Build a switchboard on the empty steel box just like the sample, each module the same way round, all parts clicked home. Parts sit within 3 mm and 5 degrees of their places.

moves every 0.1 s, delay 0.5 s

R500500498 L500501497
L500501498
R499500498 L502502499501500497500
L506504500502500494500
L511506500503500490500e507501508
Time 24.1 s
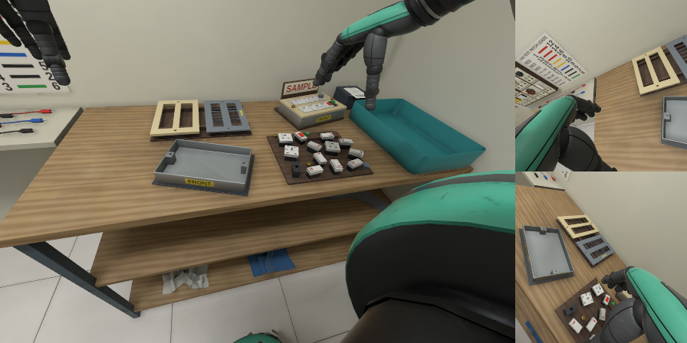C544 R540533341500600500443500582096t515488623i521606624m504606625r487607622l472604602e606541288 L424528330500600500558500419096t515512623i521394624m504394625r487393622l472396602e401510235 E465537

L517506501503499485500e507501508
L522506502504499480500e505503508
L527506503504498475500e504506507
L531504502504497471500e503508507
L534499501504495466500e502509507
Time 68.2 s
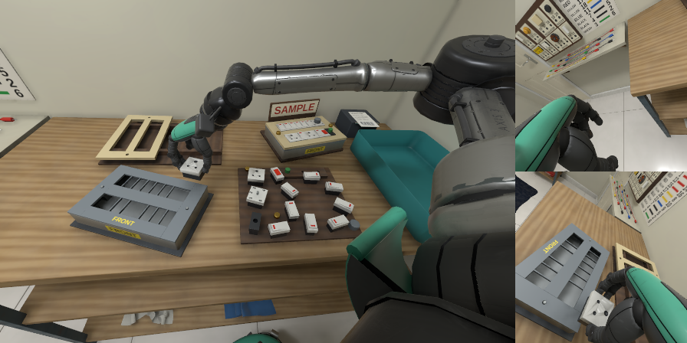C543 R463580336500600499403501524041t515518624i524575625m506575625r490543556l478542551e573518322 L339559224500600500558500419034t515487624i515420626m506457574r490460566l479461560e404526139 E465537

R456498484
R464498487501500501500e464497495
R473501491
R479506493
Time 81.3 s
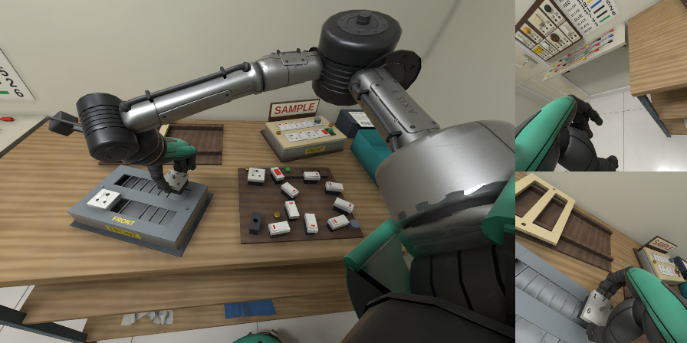C543 R456584328499600500522500597040t515520624i524575625m506575625r490543556l478542551e531516326 L339559224500600500558500419034t515487624i515420626m506457574r490460566l479461560e404526139 E465537

R501511500
R500512500
R500511499
R500511499
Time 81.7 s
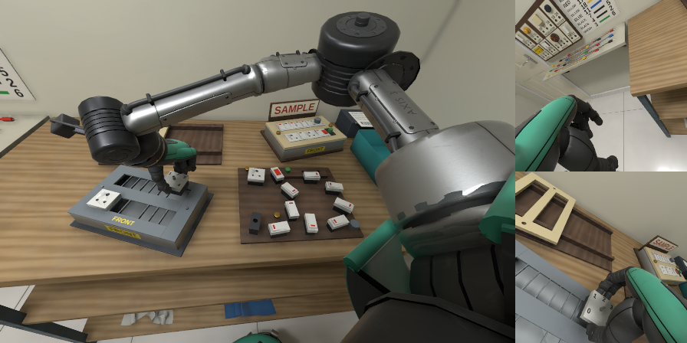C543 R457585328499600500522500597040t515520624i524575625m506575625r490543556l478542551e531517326 L339559224500600500558500419034t515487624i515420626m506457574r490460566l479461560e404526139 E465537

R500510500
R500507500
hold
hold
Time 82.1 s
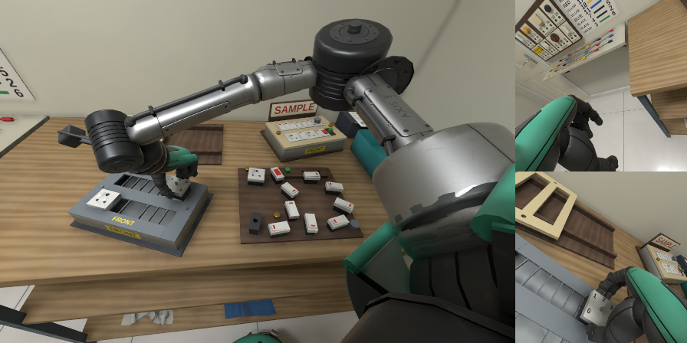C543 R457589328500600500522500597040t515520624i524575625m506575625r490543556l478542551e530519326 L339559224500600500558500419034t515487624i515420626m506457574r490460566l479461560e404526139 E465537

Rt501508499i499496500m500496499
Rt500503500i500499500m500499500
Rt500499500i500501500m500501500
Rt500499500i500501500m500501500
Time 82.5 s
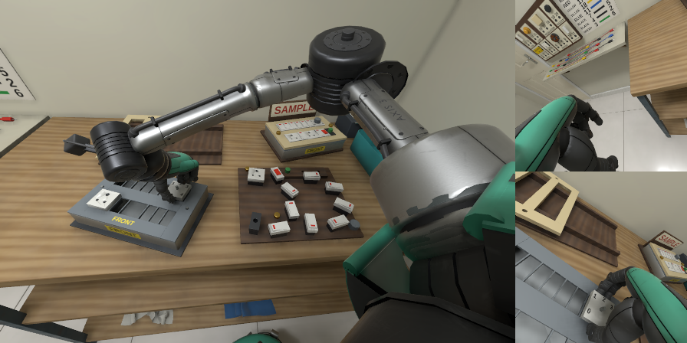C543 R457592328500600500522500597040t515520624i524575625m506575625r490543556l478542551e530521327 L339559224500600500558500419034t515487624i515420626m506457574r490460566l479461560e404526139 E465537

Rt500498500i500502500m500502500
Rt500497500i500502500m500503500
Rt500494500i500505500m500505500r500499501l500499501
Rt500493500i500506500m500506500r500497503
Rt500494500i500506500r500498506l501498505
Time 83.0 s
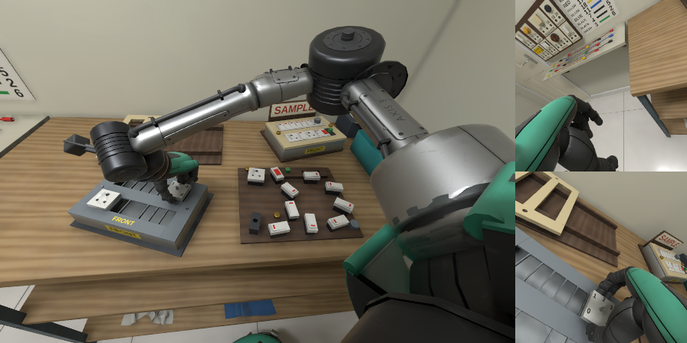C543 R457592328500600500522500597043t515518624i524576625m506576625r490543556l478542551e530521327 L339559224500600500558500419034t515487624i515420626m506457574r490460566l479461560e404526139 E465537

Rt500496500i500505500m500504500r500499504l501499503
R501499500t500499500r500500503l501499506
R501492501t500501500m500502501r500500502
R500484501500501501500t500503500i500499500r500500505l500499504e504491499
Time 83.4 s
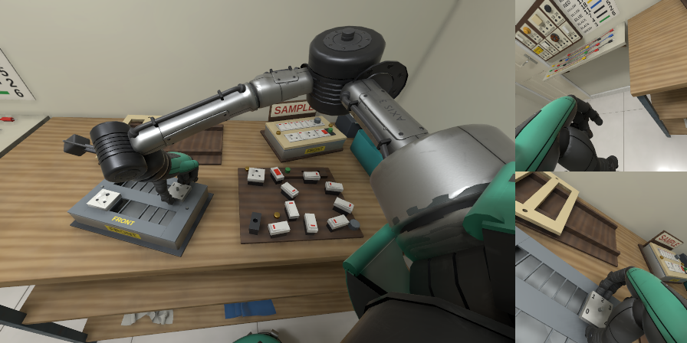C543 R457592328500600500522500597049t515515624i524580625m506580625r490542557l478541551e530521327 L339559224500600500558500419034t515487624i515420626m506457574r490460566l479461560e404526139 E465537

R500481501t500507500i500496500m500497500r500500503l500500501e502490498
R500484500t500501500i500497500m500498500r500500503l500500501e504491499
R500491500t500502500m500498499r500500501
Rt500497500i500499500m500499500
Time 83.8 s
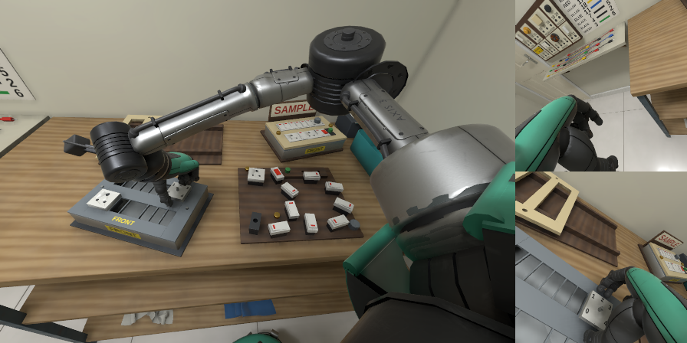C543 R457591328500600500522500597059t515511624i524585625m506584625r490540562l479540557e530520327 L339559224500600500558500419034t515487624i515420626m506457574r490460566l479461560e404526139 E465537

hold
hold
Rt500503500i500497500m500497500
Rt500509500i500492500m500492500
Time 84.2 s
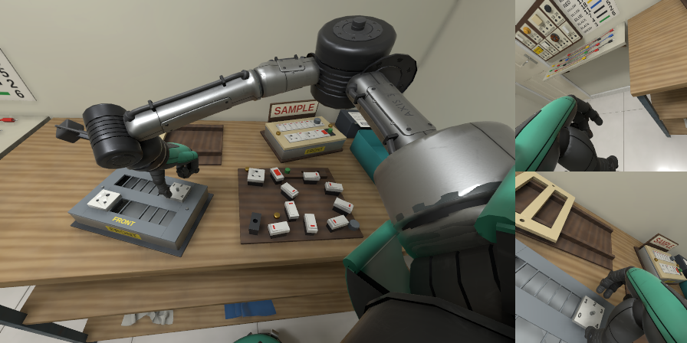C543 R457586328499600500523500597052t515515624i524582625m506582625r490540566l478539559e531518326 L339559224500600500558500419034t515487624i515420626m506457574r490460566l479461560e403526139 E465537

Rt500512500i500488500m500488500
Rt500511500i500488500m500488500
Rt500510500i500489500m500489500
Rt500502500i500499500m500498500
Rt501507498i500497499m500496498r500501498l500500498
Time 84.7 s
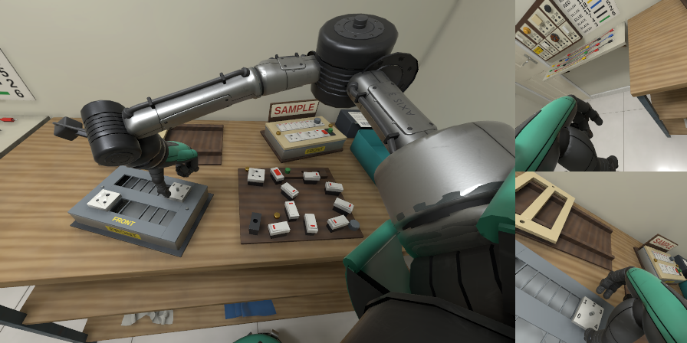C543 R457585328499600500523500597053t515513624i523581625m506581625r490540566l478539559e531517326 L339559224500600500558500419034t515487624i515420626m506457574r490460566l479461560e404526139 E465537

Rt500502500i500498500m500498500r500501500l501500500
Rt500502500i500498500m500498500r499500500
Rt500504500i500498500m500498500r500500499l500500499
Rt500499500i500501500m501500500r500500501l500500501
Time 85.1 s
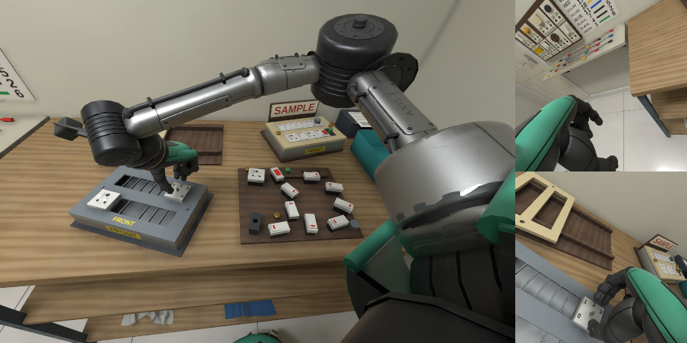C543 R457585328499600500523500597026t515526624i524567625m506567625r490540566l478539559e531517326 L339559224500600500558500419034t515487624i515420626m506457574r490460566l479461560e404526139 E465537

Rt500503499i500498499m500498499r501500500l500499500
R501501500t500498501i500499501m500500501r500500501l500500501
R500508500t500503500i500499500m500499500
R500515500t500506498i500498499m500498499r500500498l500501498
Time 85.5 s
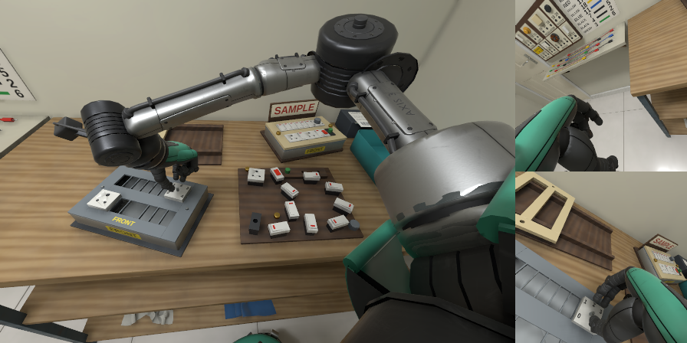C543 R457585328499600500523500597019t515530624i524564625m506564625r490541566l479539559e531517326 L339559224500600500558500419034t515487624i515420626m506457574r490460566l479461560e404526139 E465537

R500518500t500499500i501500500m500501500r500500501l501500500
R500517500i500501501r500500501
R501513499l500500501
Rt500494502i500503501
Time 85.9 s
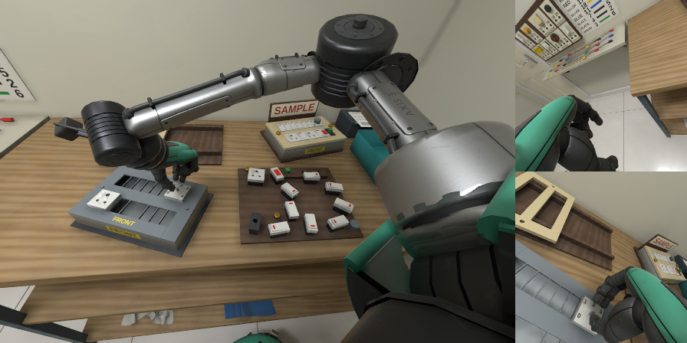C543 R457586328499600500523500597016t515531624i524563625m506563625r490541566l479539559e531517326 L339559224500600500558500419034t515487624i515420626m506457574r490460566l479461560e404526139 E465537

Rt500493502m500503501
R501513500t500492502i501504501m500503502
R501511500t501488503i501507502m500507502
R501505500t501480502i501515501m500514502
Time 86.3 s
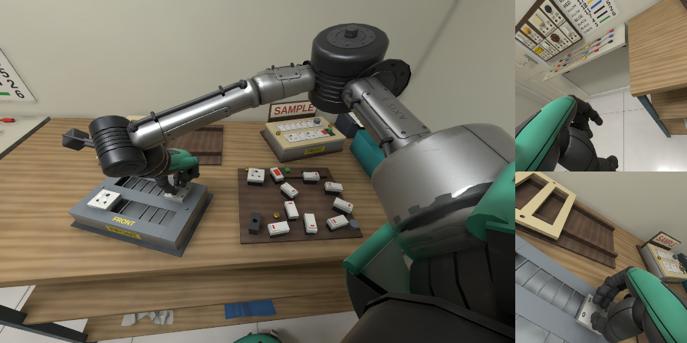C543 R456590329498600501523499597011t515535623i523561625m506561624r490540566l479539559e530520327 L339559224500600500558500419034t515487624i515420626m506457574r490460566l479461560e403526140 E465537

R501497500t501471502i501523501m500522502
R502488501t501465499i500529499m500527500e504491499
R504480502t500483499i500515499
R510479504500499500500t499500499i500501500m500503499
R516485506500498500500t499508501i500494501m500494500
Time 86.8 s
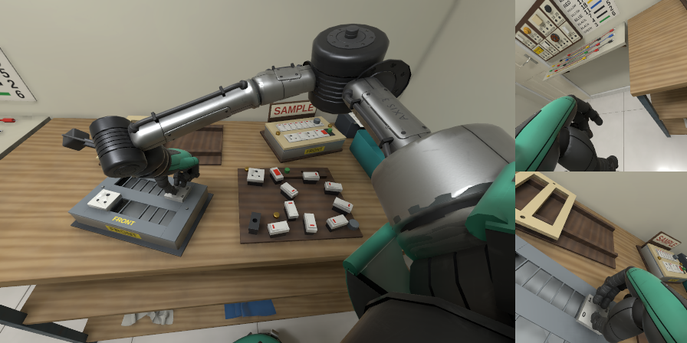C543 R456590329498600501523499597011t515535623i523561625m506562624r490541566l478539559e530520327 L339559224500600500558500419034t515487624i515420626m506457574r490460566l479461560e403526140 E465537

R522493510500498500500t499507500m500493500
R527499514500498500500t500504500i500497500m500496500
R536502518500497500500e544502501
R544502521500496500500e554504497
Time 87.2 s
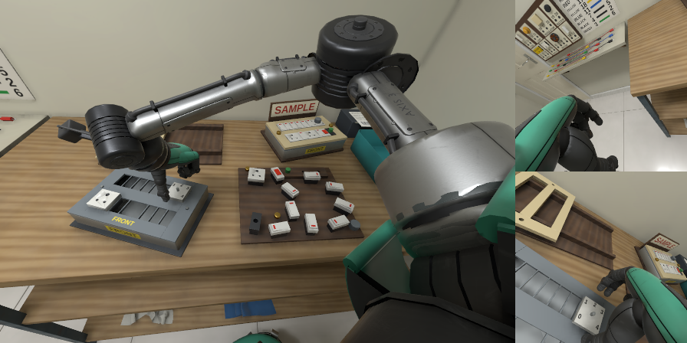C543 R458584329499600500523500597072t516502624i524589625m506590625r490541566l478539559e534516326 L339559224500600500558500419034t515487624i515420626m506457574r490460566l479461560e404526139 E465537

R549502523500496500500e560507493
R550502524500496500500e560511488
R548502523500496500500e557513483
R544503521500496500500e552514480
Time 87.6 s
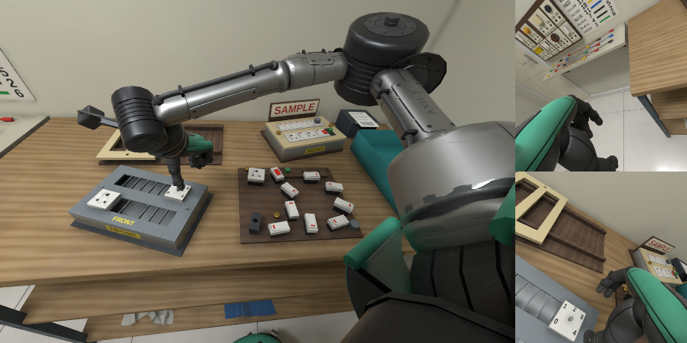C543 R466582333499600500521500598057t515510624i524583626m506583625r490541566l478539559e542516327 L339559224500600500558500419034t515487624i515420626m506457574r490460566l479461560e404526139 E465537

R535503517501497500500
R527504514501498500500
R520510510500498499500
R515515507
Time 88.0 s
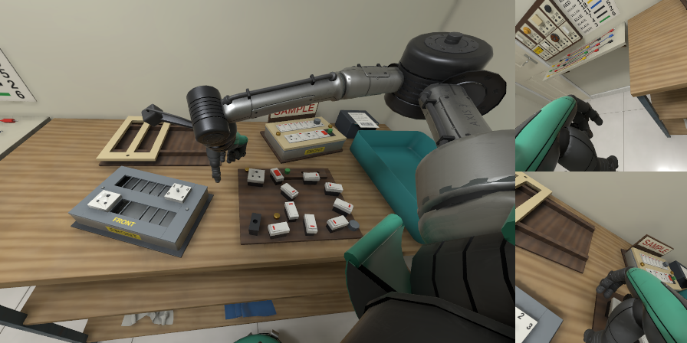C543 R484583342498600500515500599056t515511624i524582625m506583625r490541566l478539559e565520325 L339560224500600500558500419034t515487624i515420626m506457574r490460566l479461560e403526139 E465537

R509517504
R504515502
R500509500
hold
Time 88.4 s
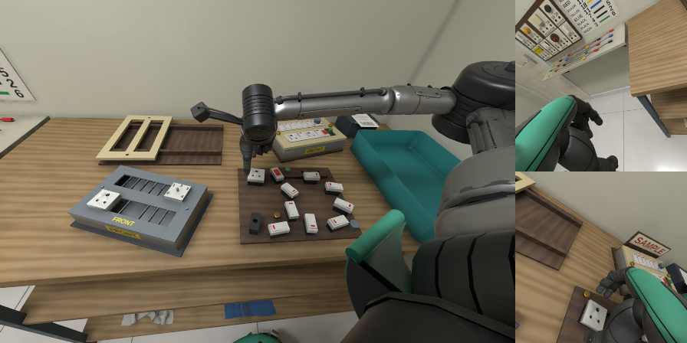C543 R501585350498600501510499600056t515511624i524582625m506583625r490541566l478539559e585526316 L339559224500600500558500419034t515487624i515420626m506457574r490460566l479461560e403526139 E465537

R500500500
hold
R500501500
R500507500500499500500
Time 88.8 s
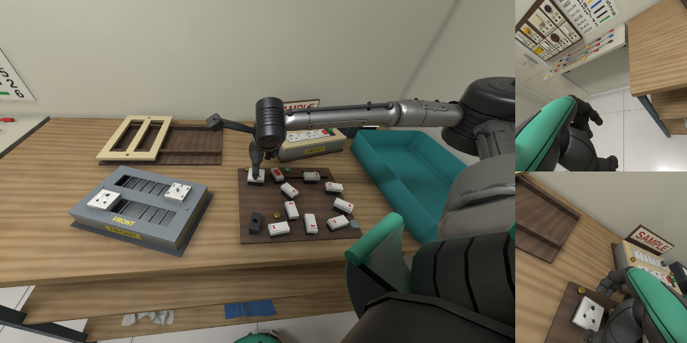C543 R504591351499600500509500600056t515511624i524582625m506583625r490541566l478539559e587528315 L339559224500600500558500419034t515487624i515420626m506457574r490460566l479461560e403526139 E465537

R501514500
R501516500
R500513500
R500508500
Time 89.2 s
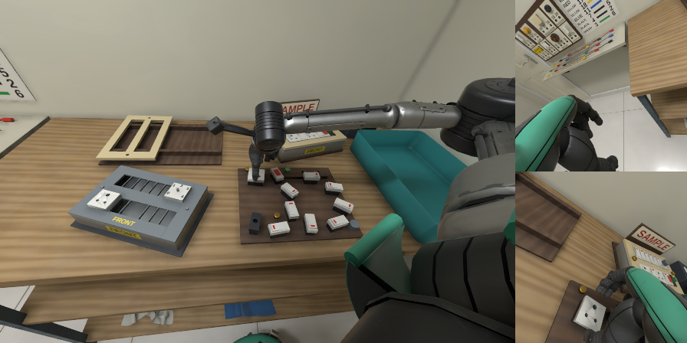C543 R504592352499600501509500600056t515511624i524582625m506583625r490541566l478539559e587528316 L339559224500600500558500419034t515487624i515420626m506457574r490460566l479461560e404526139 E465537

hold
hold
R500500500
hold
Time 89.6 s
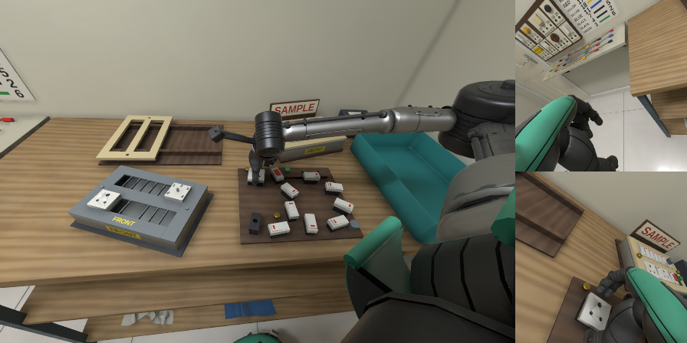C543 R504597352499600500508500600056t515511624i524582625m506583625r490541566l478539559e586529316 L339559224500600500558500419034t515487624i515420626m506457574r490460566l479461560e404526139 E465537

hold
Rt500505500i500494500m500495500
Rt500511500i500489500m500489500
Rt500503500i500498500m500499500r500500499
Rt500507499i499497499m500497499r500500497l501500498
Rt501511498i499496499m500496499
Ri499494499m500494499r500500497l501500497
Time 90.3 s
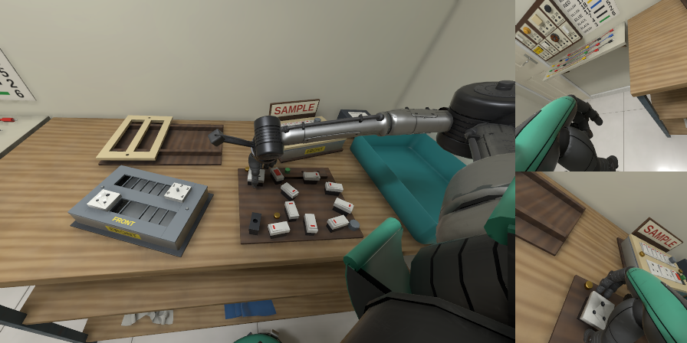C543 R504598352499600501508500600056t515511624i524582625m506583625r490541566l478539559e586530316 L339559224500600500558500419034t515487624i515420626m506457574r490460566l479461560e404526139 E465537

R500496500t501510499i500494500r500500497
R500489500m500495499l500500498
R500479500i500494499r500500497l500500498
R500471500l500500498
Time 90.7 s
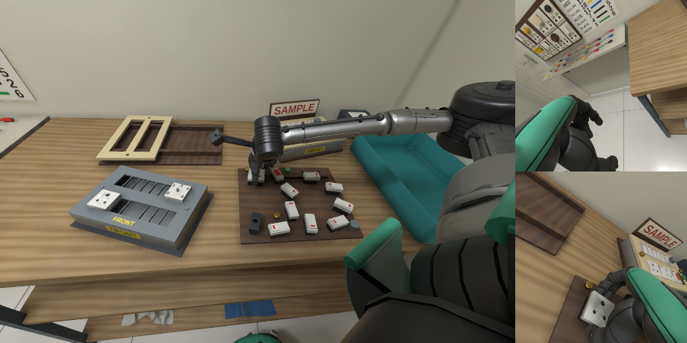C543 R504598352499600501508500600043t515518624i524576625m506577625r490541564l479539558e586530316 L339559224500600500558500419034t515487624i515420626m506457574r490460566l479461560e404526139 E465537

R499469499t500510498r500500497l500501498e502491499
R496473498
R491479495r500501498l500501498
R486486492500501499500
